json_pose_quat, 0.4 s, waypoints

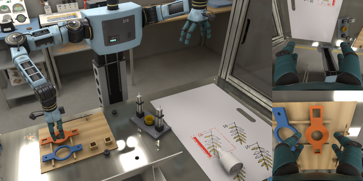R 365 -472 68, 0 0 -100, -99 13 0, 82, tips 19 -49 131, 19 49 131, -19 49 131, -19 -49 131. L 481 214 407, 0 0 -100, 0 -100 0, 112, tips 19 66 131, 19 -66 131, -19 -66 131, -19 66 131. Base. Camera 1202 -488 794, -73 38 -57, 49 87 -4
{"right": {"position": [0.365, -0.472, 0.068], "rotation": [0.003, 0.661, -0.751, 0.000], "gripper": 0.082, "thumb": [0.019, -0.049, 0.131], "index": [0.019, 0.049, 0.131], "middle": [-0.019, 0.049, 0.131], "ring": [-0.019, -0.049, 0.131]}, "left": {"position": [0.481, 0.214, 0.407], "rotation": [0.000, -1.000, 0.000, 0.001], "gripper": 0.112, "thumb": [0.019, 0.066, 0.131], "index": [0.019, -0.066, 0.131], "middle": [-0.019, -0.066, 0.131], "ring": [-0.019, 0.066, 0.131]}, "base": [0.000, 0.000, 0.000]}

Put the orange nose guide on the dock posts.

{"right": {"position": [0.367, -0.472, 0.028], "rotation": [0.003, 0.664, -0.748, -0.001], "thumb": [0.019, -0.050, 0.131], "index": [0.019, 0.049, 0.130], "middle": [-0.019, 0.049, 0.130]}}
